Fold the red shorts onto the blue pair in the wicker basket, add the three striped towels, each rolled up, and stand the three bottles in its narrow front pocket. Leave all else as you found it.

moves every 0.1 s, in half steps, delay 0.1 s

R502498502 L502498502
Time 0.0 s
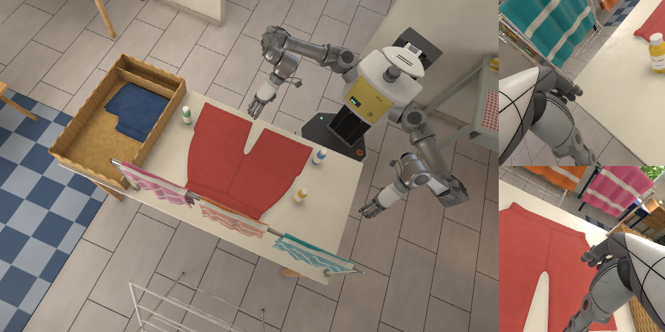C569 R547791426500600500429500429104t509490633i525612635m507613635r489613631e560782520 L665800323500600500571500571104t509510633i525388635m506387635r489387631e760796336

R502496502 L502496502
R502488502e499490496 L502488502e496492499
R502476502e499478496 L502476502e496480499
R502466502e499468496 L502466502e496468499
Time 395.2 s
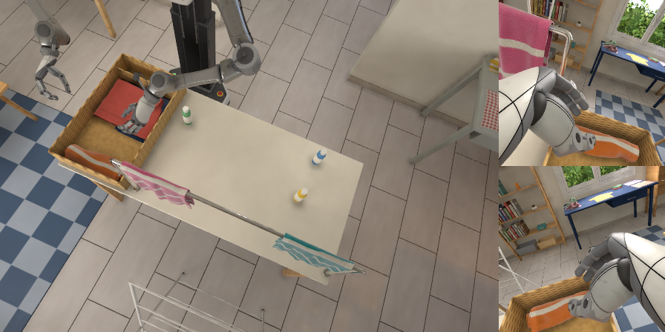C569 R336779421553559439423503436037t514524634i525578635m507578635r489578631e289732545 L403779393419559494491497600038t514476634i525422635m507423635r489422631e526739448

R494524529482518473500e518620555 L528522514505482533500e522616560
R494522529482518473500e528620557 L528522514506482531500e515616567
R494522529480520473500e538620556 L528522516506482531500e505618576
R494522527482520473500e549616553 L528520516506482531500e497616580
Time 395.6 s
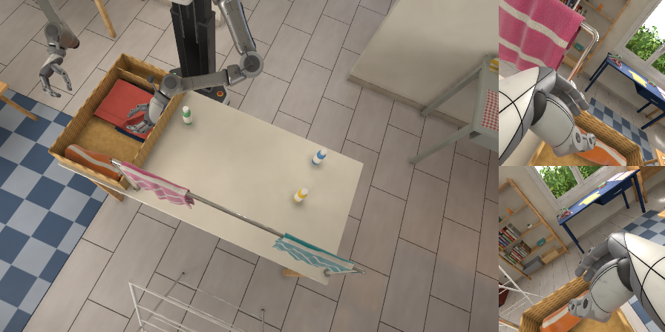C569 R334783427553539425416511446037t514524634i525578635m507578635r489578631e294757558 L409783396409539485480489597038t514476634i525422635m507423635r489422631e530763462

R497518524485514478500e548598543 L523518511504484527500e490594571
R497514518488510484500e542572530 L517514508503488521500e486570555
R499508508493508491500 L509508505
L502504502499496504500
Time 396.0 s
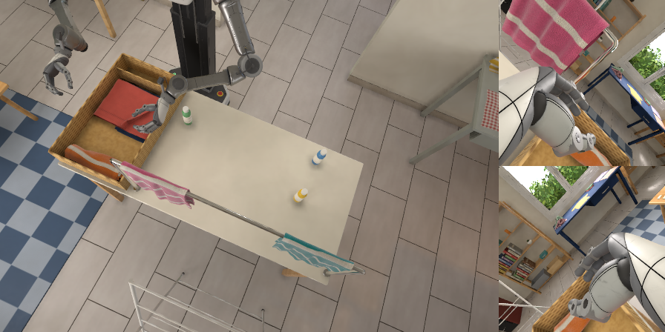C569 R333785430550527418414517453037t514524634i525578635m507578635r489578631e301771566 L413785397406526478474483595038t514476634i525422635m507423635r489422631e530777473

L500500500500498502500
L500498502
hold
R501496504
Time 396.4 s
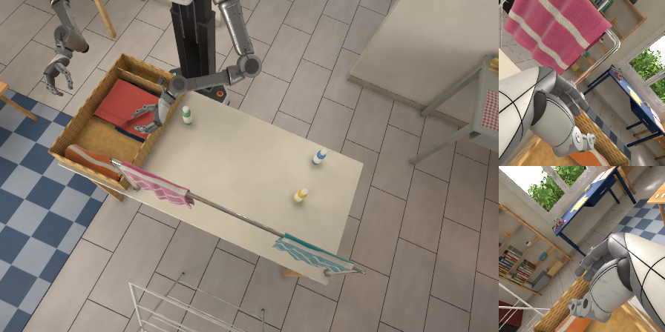C569 R333785430550526417413517453037t514524634i525578635m507578635r489578631e302772566 L412785397406526478473483595038t514476634i525422635m507423635r489422631e529778474

B500502500
B501509500
B503518500
B504528499
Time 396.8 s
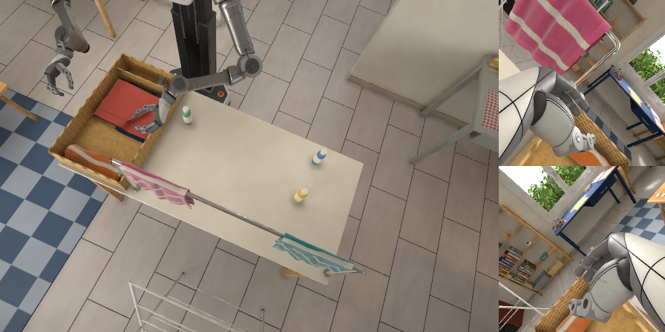C569 R335785429550526417414518453037t514524634i525578635m507578635r489578631e305772564 L415785396406526477473484595038t514476634i525422635m507423635r489422631e532778472

B505537499
B506545499
B506552499
R502498502 B507558499
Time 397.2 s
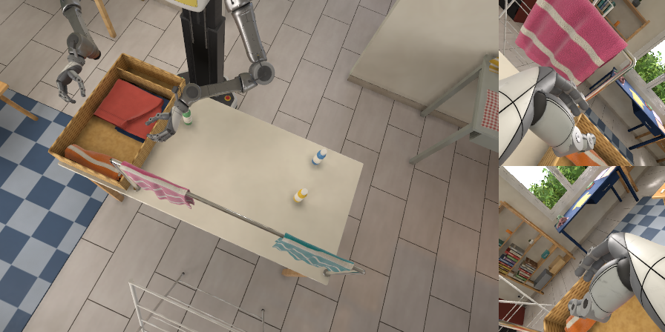C569 R353785419550526417413517453037t514524634i525578635m507578635r489578631e322772554 L432785385406526478473483595038t514476634i525422635m507423635r489422631e549778462

B508562499
B509565499
B509566499
B509567499
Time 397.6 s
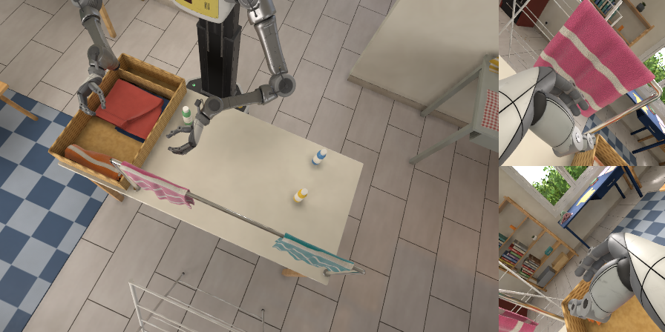C569 R377785405550526417413517453037t514524634i525578635m507578635r489578631e347772540 L456785371406526478473483595038t514476634i525422635m507423635r489422631e573778447

B508566499
B508563499
B508558499
B507553499
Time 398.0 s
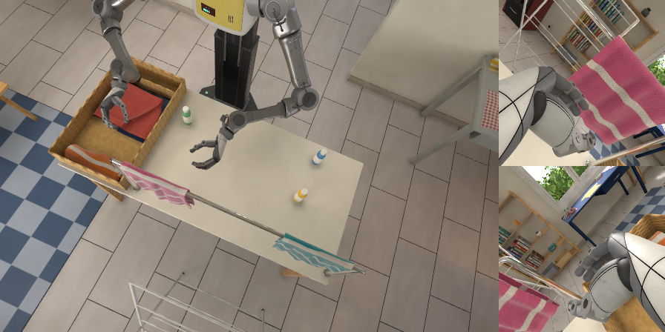C569 R401785391549526417413517454037t514524634i525578635m507578635r489578631e371772527 L480785357406525479474483595038t514476634i525422635m507423635r489422631e597778433

B506546499
B505538499
B504530499
B502521500
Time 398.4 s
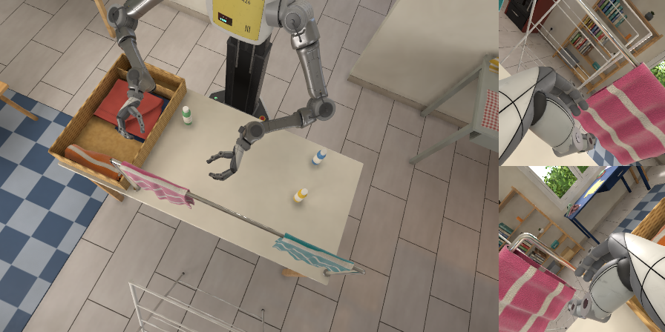C569 R416785382549526417413517454037t514524634i525578635m507578635r489578631e386772518 L495785348406525479474483595038t514476634i525422635m507423635r489422631e612778423

B501511500
hold
hold
hold
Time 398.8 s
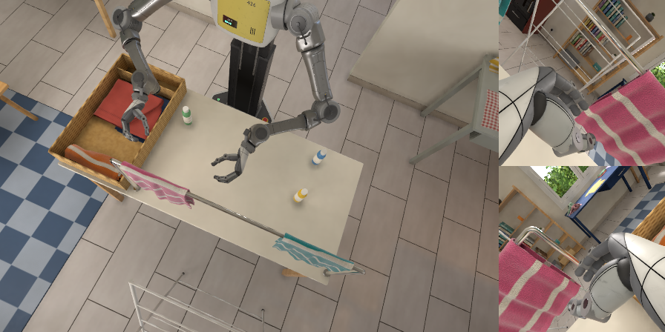C569 R418785381549526417413517454037t514524634i525578635m507578635r489578631e388772517 L497785347406526479474483595038t514476634i525422635m507423635r489422631e614778422

hold
hold
R504502499497498504500 L499510494498500500500e482520510
R504508499497498506500e518522499 L490520484494502501500e462540523
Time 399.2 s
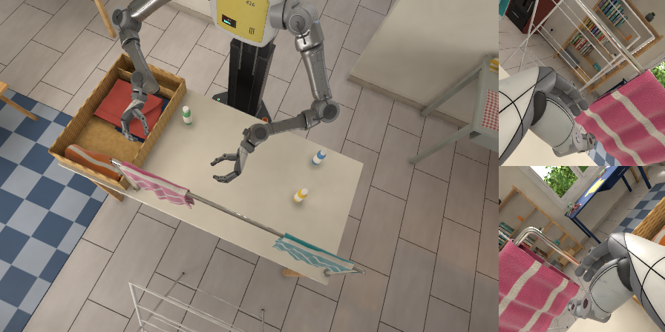C569 R418785381549526417413516453037t514524634i525578635m507578635r489578631e389772517 L497786346406526479474484595038t514476634i525422635m507423635r489422631e613780423

R503514496495498507500e528534500 L482532473490502501500e445556533
R501518492492496511500e533538499 L481542465486500500500
R501520490492494511500e535540497 L481544463484500502500
R503520490492494511500e537538497 L481540465486500502500
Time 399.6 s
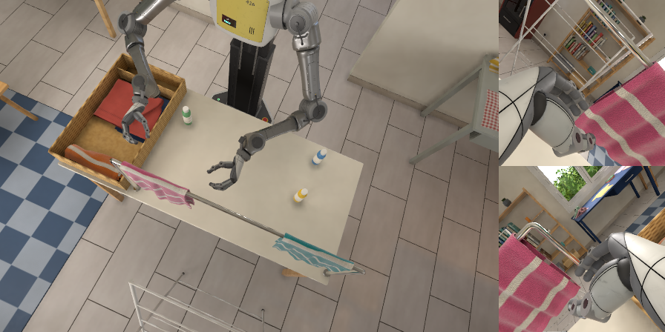C569 R418790379550526417414508450037t514524634i525578635m507578635r489578631e395780517 L492794339405523478476493597038t514476634i525422635m507423635r489422631e601791429

R503518490492496511500e539538495 L483538465488500502500
R501518490492496511500e541538494 L482534467488500502500
R502518488495498509500e542534490 L482532467488500500500
R502518488495498505500e540530488 L482528467492500501500
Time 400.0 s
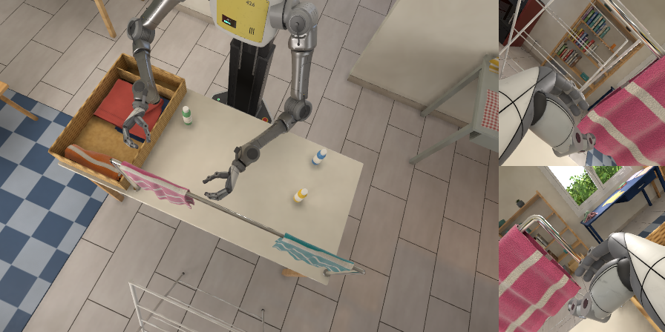C569 R419794376550527418415498447037t514524634i525578635m507578635r489578631e403788516 L488802330405520477477502597038t514476634i525422635m507423635r489422631e585797434

R500518486495498505500e540530486 L484526467494500501500
R500518484495500505500e541528482 L484524467492500501500
R498516484497500506500e541526480 L484522469492500501500
R498516486497498506500 L486520472494500501500
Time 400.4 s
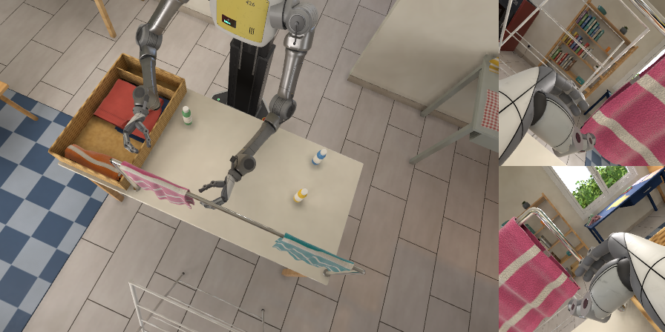C569 R418798372550526418416493446037t514524634i525578635m507578635r489578631e412793514 L484808323404518477478507597038t514476634i525422635m507423635r489422631e567798435

R500514488497498504500 L489514478494500499500
R501508492497500504500 L492506485496500499500
R501502496
hold
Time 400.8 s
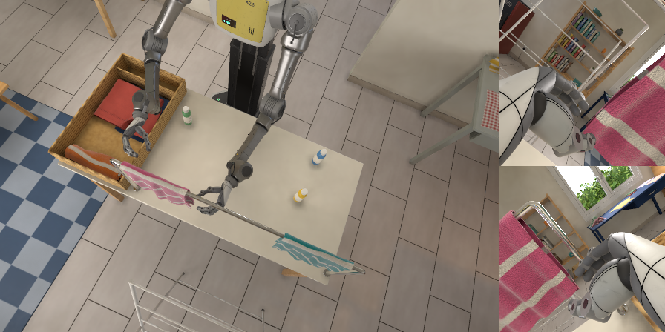C569 R418801370550526418417490446037t514524634i525578635m507578635r489578631e417796511 L482811319404517477479510597038t514476634i525422635m507423635r489422631e559796433

hold
hold
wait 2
R502498500 L502498500
R500496498 L502498500
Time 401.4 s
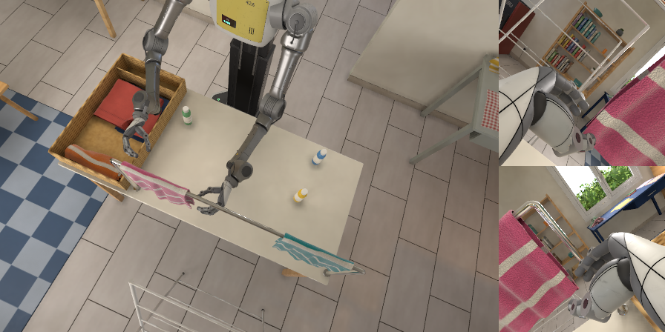C569 R418801369550526418417490446037t514524634i525578635m507578635r489578631e417796511 L482811319404518477479510597038t514476634i525422635m507423635r489422631e559796433

R500496500 L502498500
hold
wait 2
L495498505
L489496507
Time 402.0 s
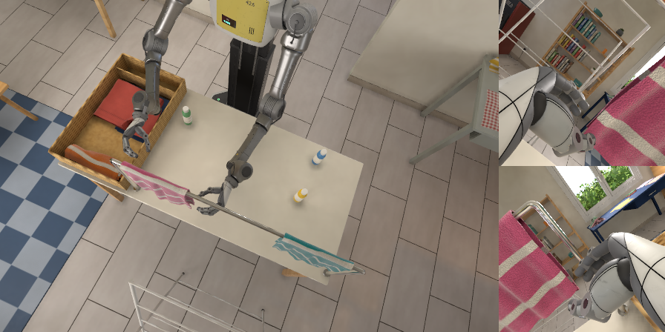C569 R418801369550526418417490446037t514524634i525578635m507578635r489578631e417796511 L482811319404518477478510597038t514476634i525422635m507423635r489422631e559796433

L482496510
L478496513
L476496515
L476496513498500500500
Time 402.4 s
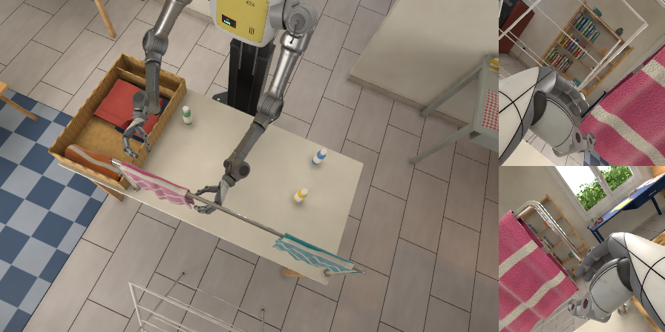C569 R418801369550526418417490446037t514524634i525578635m507578635r489578631e417796511 L477811321404517477479510597038t514476634i525422635m507423635r489422631e555797435

L480496511
L487496508
L495496505
hold
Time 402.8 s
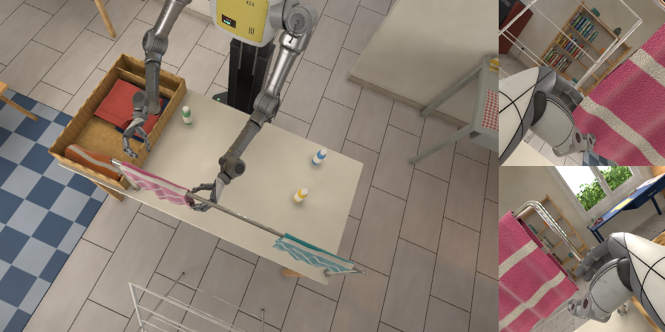C569 R418801369550526418417490446037t514524634i525578635m507578635r489578631e417796511 L473810322404517477479511597038t514476634i525422635m507423635r489422631e552796436

hold
hold
hold
L502498498t500497500i500503500m500502500r500503500
L505496497502500502500t500496500i500502500m500501500r500505500
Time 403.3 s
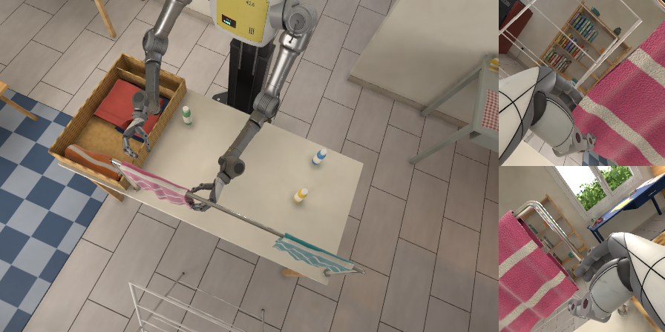C569 R418801369550526418417490446037t514524634i525578635m507578635r489578631e417796511 L473810322404517477479511597037t514476634i525423635m507423635r489423631e552796436

L505496497t501486497i499507499m500504499
L505496497500500500500t500499500i500501500m500503500r500501500
Lt500499500i500503500m500505500r500503500
L502498498t500501502i501502501m500504501r500505500
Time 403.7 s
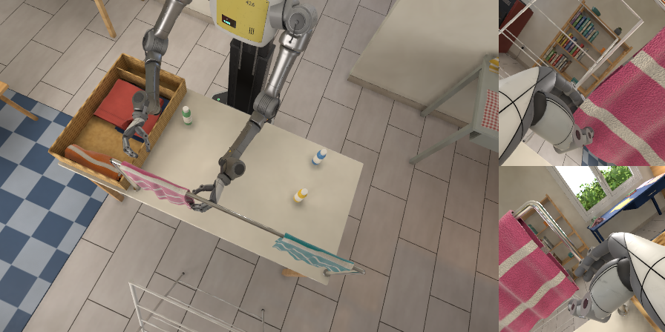C569 R418801369550526418417490446037t514524634i525578635m507578635r489578631e417796511 L474810321404517477479510597027t515470633i525427635m507427635r489427631e552796435

L503498496m500505500
L505498497t500497500i500504500m500505500r500505500
L505498497t501495500i500505500m500505500r500505500
L505496497i500505500m500505500r500505500
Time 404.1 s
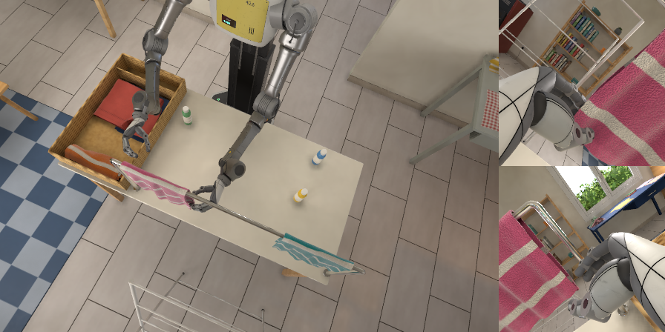C569 R418801369550526418417490446037t514524634i525578635m507578635r489578631e417796511 L474810320404517477479510597018t516467634i525431635m507433635r489434631e552795434

Lt501496500i500505500m500505500r500504500
L502496498t501496500i500506500m500505500r500504500
L503496496t501496500i500505500m500505500r500505500
L505496497t501496500i500506500m500505500r500505500
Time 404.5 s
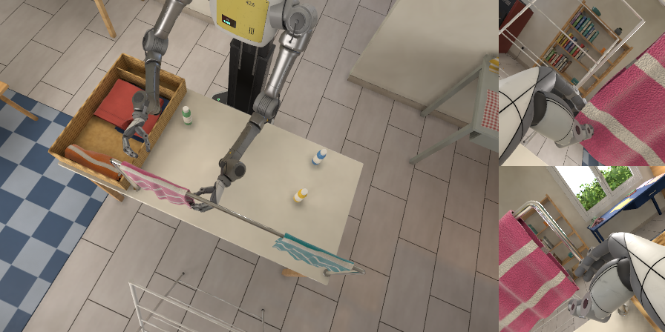C569 R418801369550526418417490446037t514524634i525578635m507578635r489578631e417796511 L474810319404517477479510597006t517461634i525438636m507440636r489439631e552795433

Lt501496500i500506500m500506500r500505500
Lt501496500i500506500m500506500r500505500
Lt501494500i500507499m500507499r500505500
Lt501495498i499506498m500503498r500505500
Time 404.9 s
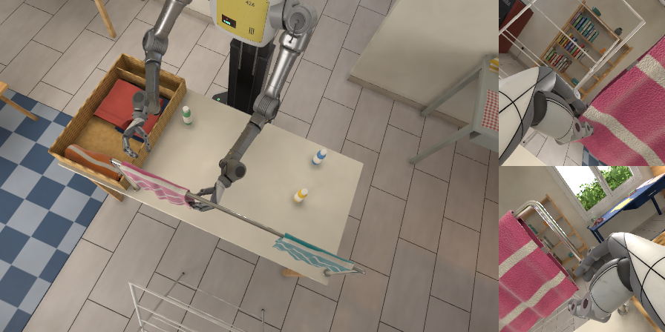C569 R418801369550526418417490446037t514524634i525578635m507578635r489578631e417796511 L474810319404517477479510597002t516462636i526443636m507444637r489446631e552794433

Lt502480494i497511496m499508496
Lt504468487i495517493m498512494
Lt505462483i495520491m498514493
Lt505463483m499514493
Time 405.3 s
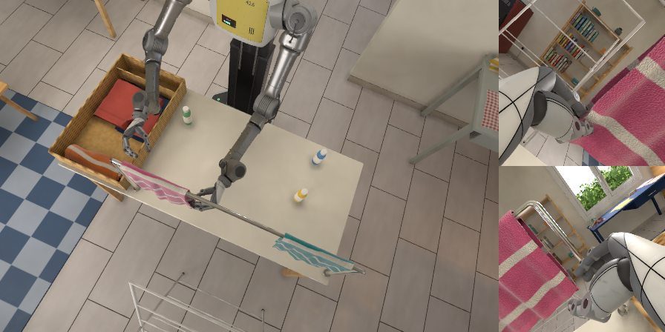C569 R418801369550526418417490446037t514524634i525578635m507578635r489578631e417796511 L474810319404517477479510597000t517460635i522445636m505445637r489449631e552794433

Lt505464483
Lt505465483
L503498505t504465483
L507498511502500500500t504465483
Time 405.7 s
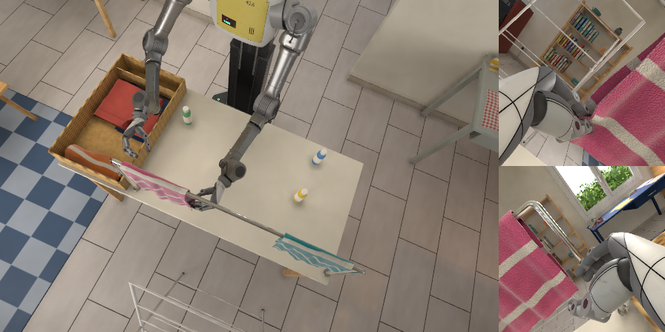C569 R418801369550526418417490446037t514524634i525578635m507578635r489578631e417796511 L474810319404517477479510597000t517459635i524445636m505444637r489449631e552795433

L509496520504500499500t504465483
L514494528506500499500t504465483
L517494537508500501500t504465483
L519494539508502501500t504465483
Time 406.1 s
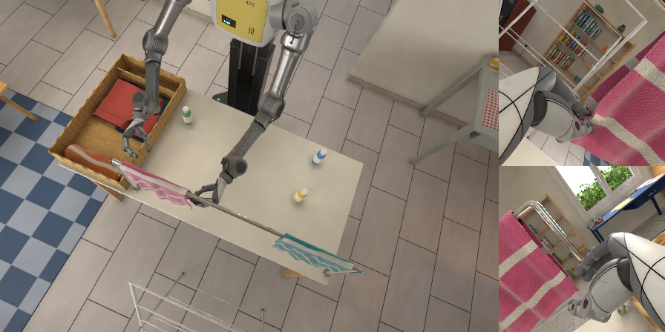C569 R418801369550526418417490446037t514524634i525578635m507578635r489578631e417796511 L477809324404519477478506597000t517459635i524445636m505444637r489449631e562798436

L519492539508502499500t504465483
L517490537510502501500t504465483
L515488536510502501500t504465483
L515484536508502501500t504465483
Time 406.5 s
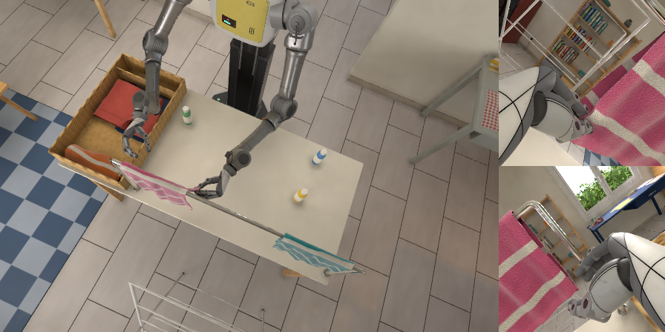C569 R418801369550526418417490446037t514524634i525578635m507578635r489578631e417796511 L480808333404520479479499598000t517459635i524445636m505444637r489449631e577799436

L515482535508504501500t504465483
L512484528506504501500t504465483
L509490520504502499500t504465483
Lt504465483
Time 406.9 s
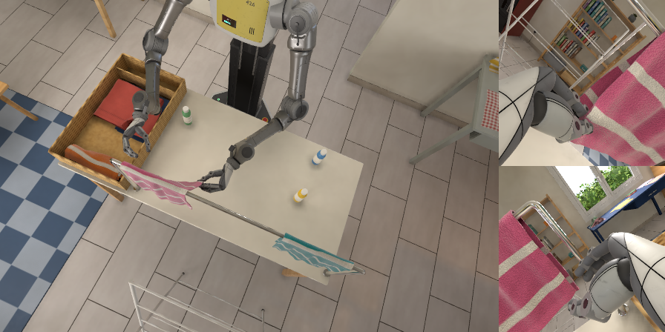C569 R418801369550526418417490446037t514524634i525578635m507578635r489578631e417796511 L483805339404521482480494598000t517459635i524445636m505444637r489449631e587797434

Lt504465483
L500498502t504465483
Lt504465483
Lt504465483
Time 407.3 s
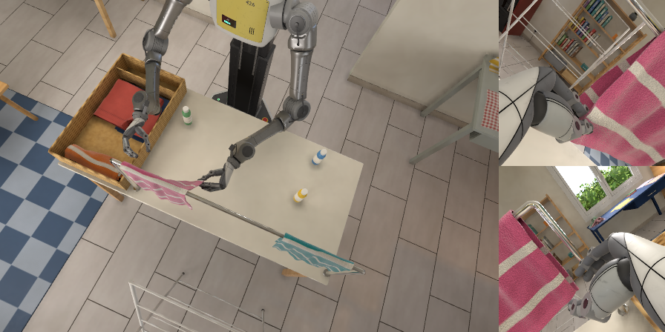C569 R418801369550526418417490446037t514524634i525578635m507578635r489578631e417796511 L483805339404521482480494598000t517459635i524445636m505444637r489449631e588797434

R502498502 Lt504465483
L502498502t504465483
Lt504465483
Lt504465483
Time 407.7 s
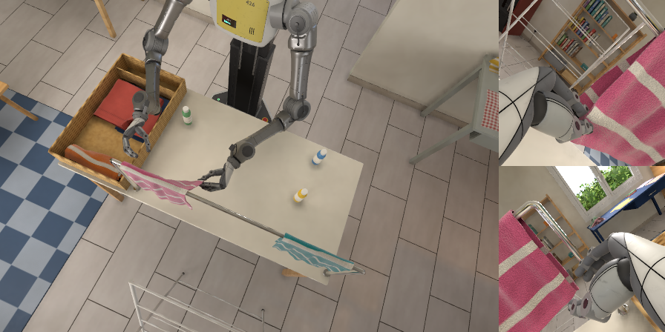C569 R418801369550526418417490446037t514524634i525578635m507578635r489578631e417796511 L483805339404521482480494598000t517459635i524445636m505444637r489449631e588797434

Lt504465483
Lt504465483
L503496507t504465483
L506490513t504465483
L509482521498502500500t504465483
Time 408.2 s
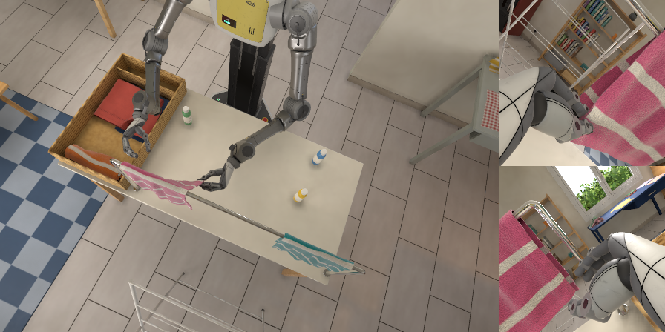C569 R418801369550526418417490446037t514524634i525578636m507578635r489578631e417796511 L483805340404521482480494598000t517459635i524445636m505444637r489449631e589797434

L512476528498504500500t504465483
L516470531498504498500t504465483e542484490
L516470533496504497500t504465483e542482488
L514468530496506497500t504465483e538482489
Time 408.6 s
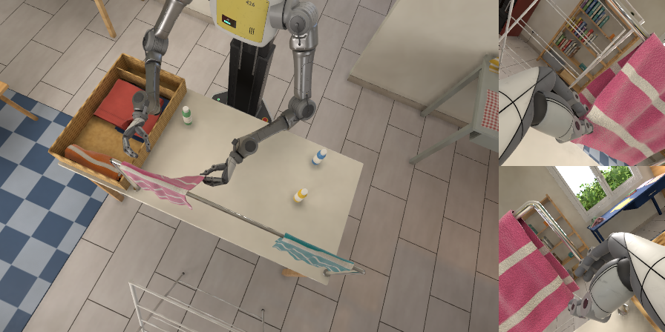C569 R418801369550526418417490446037t514524634i525578636m507578635r489578631e417796511 L486799345404522484482496598000t517459635i524445636m505444637r489449631e598794434

L512466530496508497500t504465483e534480489
L510468526496506499500t504465483e530480488
L507474519496504499500t504465483e522484487
L505482511t504465483e512490490
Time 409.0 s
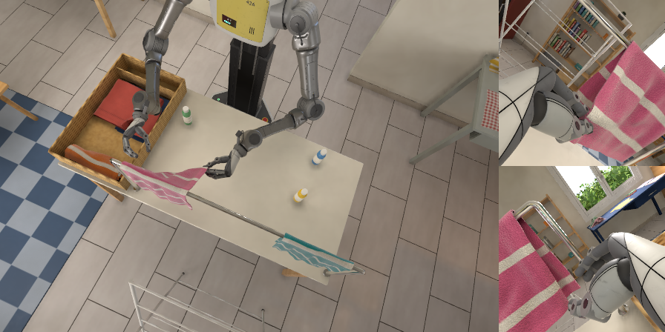C569 R418801369550526418417490446037t514524634i525578635m507578635r489578631e417796511 L488793351404523487486499599000t517459635i524445636m505444637r489449631e605791432

Lt504465483e503496494
L502498502500502500500t504465483
Lt504465483
Lt504465483
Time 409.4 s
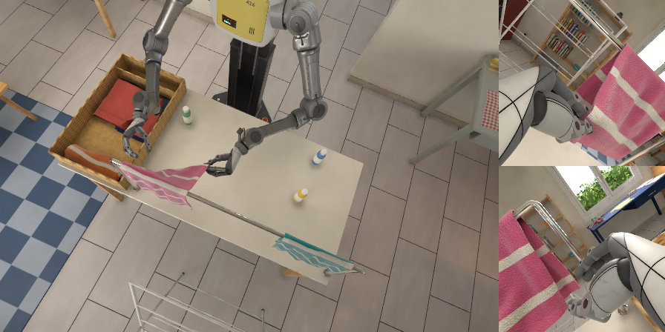C569 R418801369550526418417490446037t514524634i525578635m507578635r489578631e417796511 L488792352404524488487499599000t517459635i524445636m505444637r489449631e606790431

Lt504465483
Lt504465483
L500498502t504465483
Lt504465483
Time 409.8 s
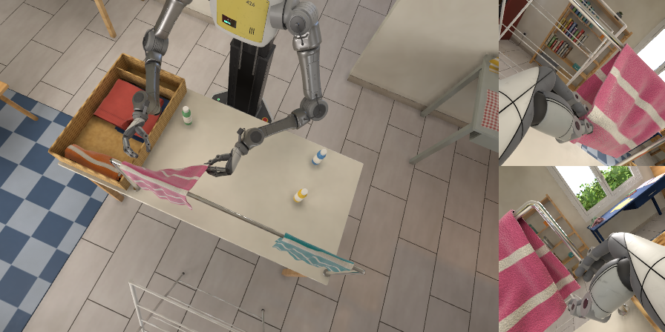C569 R418801369550526418417490446037t514524634i525578635m507578635r489578631e417796511 L488792352404524488487499599000t517459635i524445636m505444637r489449631e606790431

Lt504465483
R505500495500494498500 Lt504465483
R508502483500490498500 Lt504465483
R512504473500484498500 Lt504465483
R515506466501478496500 Lt504465483
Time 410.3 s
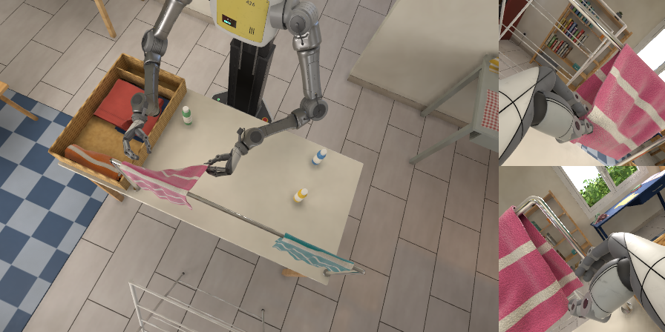C569 R420802366557526422421491440037t514524634i525578635m507578635r489578631e415794507 L488792352404524488487499599000t517459635i524445636m505444637r489449631e606790431

R512508461501478496500 Lt504465483
R508508461501480496500 Lt504465483
R505510462500482498500 Lt504465483
R503510462502486498500 Lt504465483
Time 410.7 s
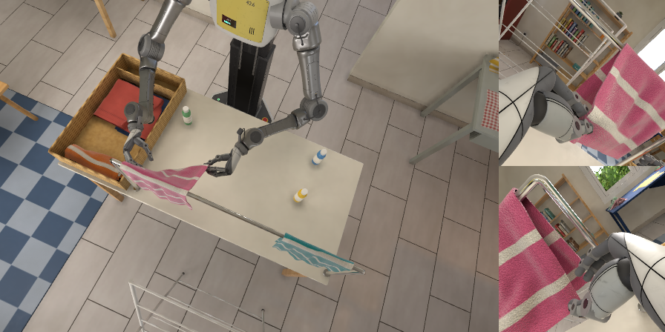C569 R422804357569524432431493428037t514524634i525578635m507578635r489578631e414790495 L488792352404524488487499599000t517459635i524445636m505444637r489449631e606790431

R507510467502490498500 Lt504465483
R510508473502492500500 Lt504465483
R516504484502494500500 Lt504465483
R524498489 Lt504465483
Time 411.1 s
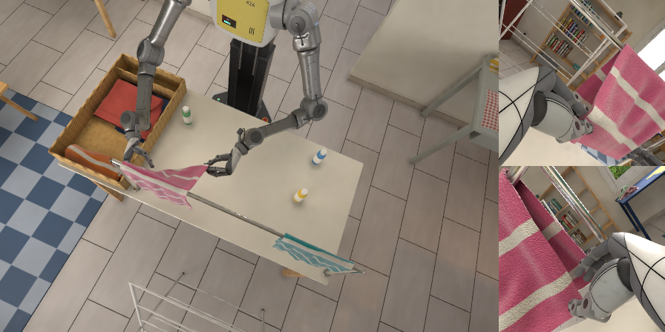C569 R425806350574524437436495423037t514524634i525578635m507578635r489578631e416786487 L488792352404524488487499599000t517459635i524445636m505444637r489449631e606790431

R527500492 Lt504465483
R529498492 Lt504465483
R525498493 Lt504465483
R519498497 Lt504465483
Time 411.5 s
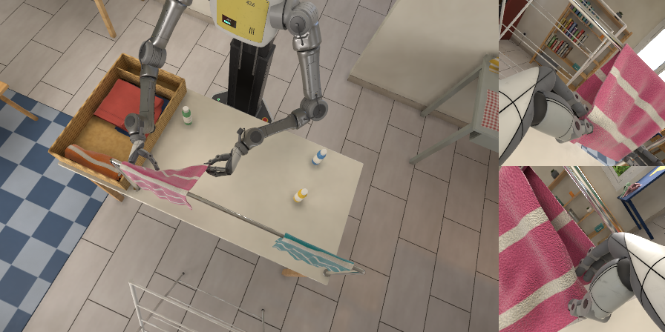C569 R430807348574524437436495423037t514524634i525578635m507578635r489578631e419787485 L489792352404524488487499599000t517459635i524445636m505444637r489449631e606790431

R510498499 Lt504465483
Lt504465483
Lt504465483
Lt504465483
Lt504465483
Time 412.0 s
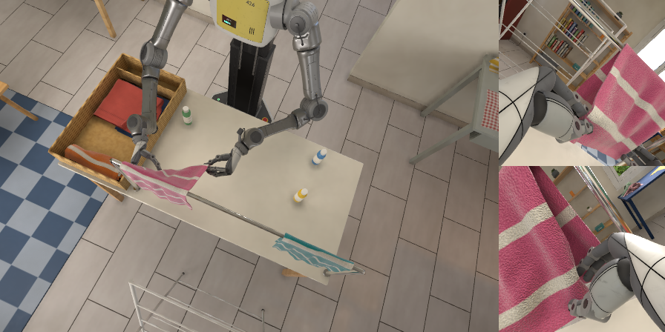C569 R432807348574524437436495423037t514524634i525578635m507578635r489578631e419787485 L488792352404524488487499599000t517459635i524445636m505444637r489449631e606790431

Lt504465483
Lt504465483
R499498504 Lt504465483
Lt504465483
Lt504465483
Lt504465483
Lt504465483
R502496502t500502500i500497500m500497500r500498500 Lt504465483
R506494503500502502500t500503500i500498500m500499500r500495500 Lt504465483
R506492503t500508499i500496499m500498500r500495500 Lt504465483
R505494505t501512497i499493498m500497499r500495500 Lt504465483
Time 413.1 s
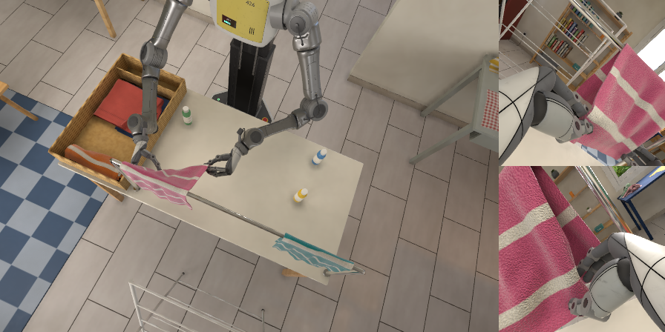C569 R432806348573525437436495424032t515528634i525575635m507576635r489574631e419787485 L488792352404524488487499599000t517459635i524445636m505444637r489449631e606790431

R503496505t501510498 Lt504465483
R503498505t500506499m500497500r500498500 Lt504465483
R503498505t499503500i500498500m500498500r500498500 Lt504465483
R503498505t499503500i500498500m500498500r500498500 Lt504465483
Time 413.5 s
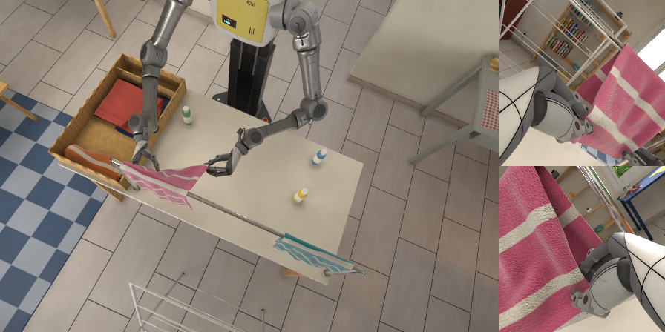C569 R433806348573525437436495424017t517537632i524569634m507573635r489570631e419788486 L488792352404524488487499599000t517459635i524445636m505444637r489449631e606790431

R505496505t499503499i500497500m500498499r500497500 Lt504465483
Rt499503499i500497500m500497500r500497500 Lt504465483
R503496505t499502499 Lt504465483
R503498505t499502500i500498500m500498500 Lt504465483
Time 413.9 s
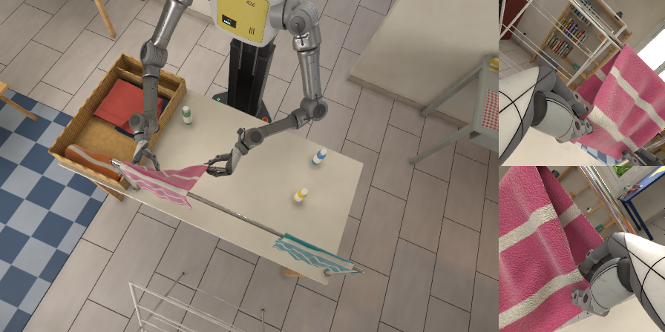C569 R434806349573525437436495424011t517540631i524566634m507570634r489567631e419788486 L488792352404524488487499599000t517459635i524445636m505444637r489449631e606790431

R503498505t499502500m500498500r500499500 Lt504465483
R504496503t499502500i500498500r500498500 Lt504465483
R504496503t499502500i500498500m500498500 Lt504465483
Rt499502500i500498500r500498500 Lt504465483
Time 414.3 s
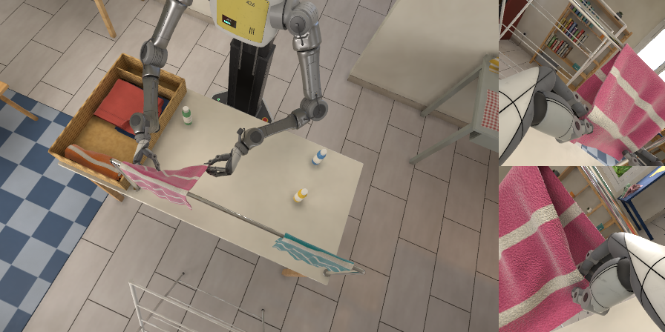C569 R434806349573524437436495424008t517542632i524564634m506568634r489565631e419788487 L488792352404524488487499599000t517459635i524445636m505444637r489449631e606790431

Rt499503500i500498500m500498500r500498500 Lt504465483
Rt499503499i500497500m500498500r500498500 Lt504465483
Rt500504499m500498500r500498500 Lt504465483
Rt500504499i500496499m500498500r500498500 Lt504465483
Rt500505499m500498500 Lt504465483
Rt500505499r500498500 Lt504465483
Rt500505498i500496499m500497499 Lt504465483
Rt500505498 Lt504465483
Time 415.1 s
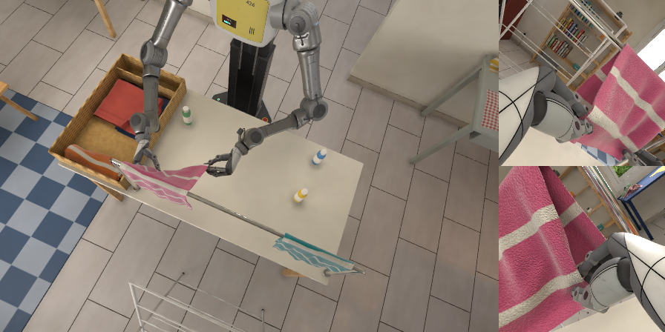C569 R435806349573525437436495424005t517542632i525562635m507564635r489560631e419788487 L488792352404524488487499599000t517459635i524445636m505444637r489449631e606790431

Rt500505498 Lt504465483
Rt500506499i499496499 Lt504465483
Rt501514495i498491497m500495499 Lt504465483
Rt502525489i498485494m499492497r500499500 Lt504465483
Rt503526488i498484494m499491497r500498500 Lt504465483
Rt503526488 Lt504465483
Rt503526488 Lt504465483
Rt503527487i497484493m500491496r500499500 Lt504465483
Rt503527487i497483493m500490496r500498500 Lt504465483
Rt503527487 Lt504465483
Rt503527487 Lt504465483
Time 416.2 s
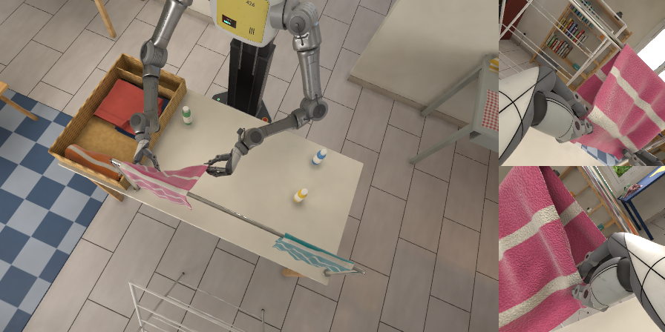C569 R435806349573525437436495424002t518544633i525561635m506563635r489557632e419788487 L488792352404524488487499599000t517459635i524445636m505444637r489449631e606790431

Rt503527487 Lt504465483
R499496510t503527487m500490496 Lt504465483
R497494520500502500500t503527487 Lt504465483
R496490530500506498500t503528487 Lt504465483
R494486540500510498500t503528487i497483493 Lt504465483
